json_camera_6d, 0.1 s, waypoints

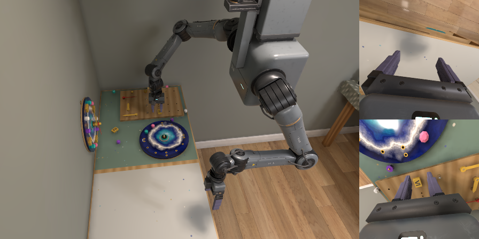R -143 -63 1673, -3 70 71, -100 2 -6, 41. L 142 344 1159, -9 82 56, 22 56 -80, 94. Base. Camera 1233, 3 -70 -71
{"right": {"position": [-0.143, -0.063, 1.673], "rotation": [0.053, 0.714, -0.699, -0.998, 0.018, -0.057], "gripper": 0.041}, "left": {"position": [0.142, 0.344, 1.159], "rotation": [0.970, -0.056, 0.235, 0.225, 0.563, -0.795], "gripper": 0.094}, "base": [0.000, 0.000, 0.000]}

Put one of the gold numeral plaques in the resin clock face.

{"right": {"position": [-0.137, -0.077, 1.694], "rotation": [0.025, 0.714, -0.700, -0.999, -0.001, -0.037], "gripper": 0.041}, "left": {"position": [0.142, 0.344, 1.159], "rotation": [0.972, -0.043, 0.232, 0.215, 0.569, -0.794], "gripper": 0.094}, "base": [0.000, 0.000, 0.000]}
